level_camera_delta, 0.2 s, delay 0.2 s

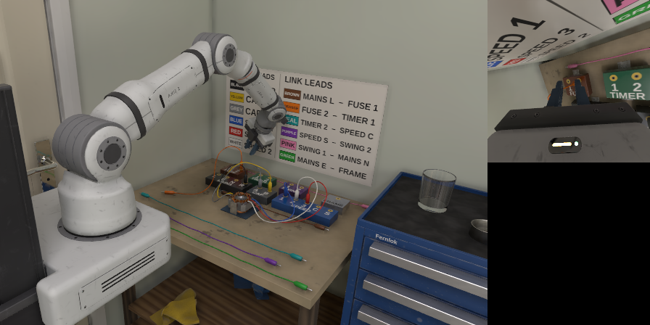R 42 489 1393, -31 82 48, 56 56 -60, 23. Base. Camera 602, 1 36 93, 100 -3 0

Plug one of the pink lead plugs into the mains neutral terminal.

R503510513491525521500 B500500500
